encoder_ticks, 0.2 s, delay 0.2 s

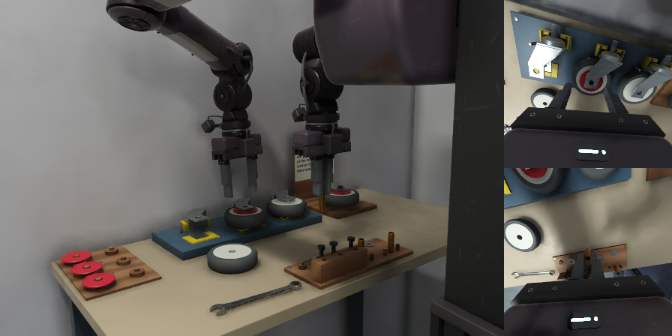R joints 89 14 -111 114 -71 -9 5, 321 -15 968, -1 0 -100, 7 -100 0, 10. L joints 85 21 -108 81 -71 3 -12, 489 89 946, -8 -2 -100, 30 -95 0, 63. Torso joints 861. Base. Camera -447 506 1202, 88 -42 -20, -44 -90 -3
3060,2206,782,3345,1244,1942,2102,10,3015,2291,821,2971,1242,2078,1910,63,861,0,0,2048

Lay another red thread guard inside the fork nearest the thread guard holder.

3072,2082,791,3045,1258,2055,1902,0,3127,2481,792,3117,1239,2126,2235,71,861,0,0,2048
